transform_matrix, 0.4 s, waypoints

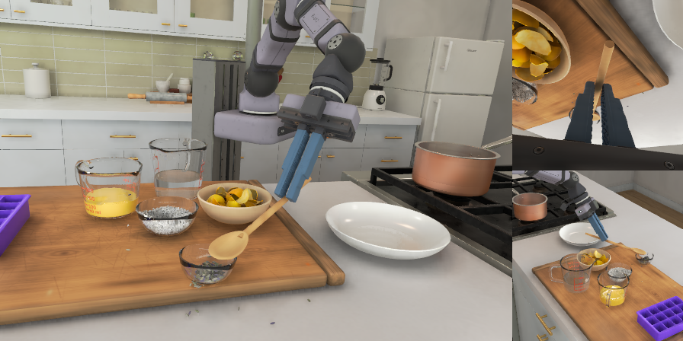R 402 -537 101, -9 -56 -82, 100 -7 -6, 10. Camera 629 -1089 303, -44 85 -27, 88 48 6
matrix: 0.029 0.996 -0.088 0.402 0.824 -0.074 -0.561 -0.537 -0.565 -0.056 -0.823 0.101; gripper: 0.010

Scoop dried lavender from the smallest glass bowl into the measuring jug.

matrix: 0.112 0.988 -0.104 0.414 0.709 -0.152 -0.689 -0.530 -0.697 0.004 -0.718 0.088; gripper: 0.000
